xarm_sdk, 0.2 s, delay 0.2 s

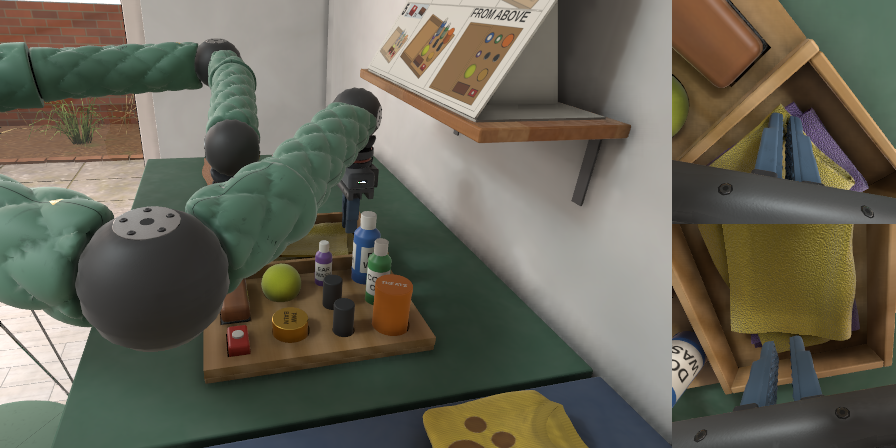R 828 -136 73, 0 1 -100, -1 100 1, 13. L 616 -172 33, 0 0 -100, -57 82 0, 5. Base. Camera 587 -893 460, 24 86 -44, 97 -25 4
right.set_servo_cartesian([827.5, -136.4, 73.4, 179.7, 0.1, -179.6])
right.set_gripper_position(101)
left.set_servo_cartesian([616.3, -172.4, 32.8, 179.9, -0.2, -145.2])
left.set_gripper_position(39)
base.move(0.0, 0.0, 0.0)

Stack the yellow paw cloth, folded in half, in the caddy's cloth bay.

right.set_servo_cartesian([823.6, -137.6, 75.2, 180.2, 0.0, -192.7])
right.set_gripper_position(100)
left.set_servo_cartesian([615.7, -172.5, 30.0, 179.8, -0.3, -145.1])
left.set_gripper_position(22)
base.move(0.0, 0.1, 0.0)
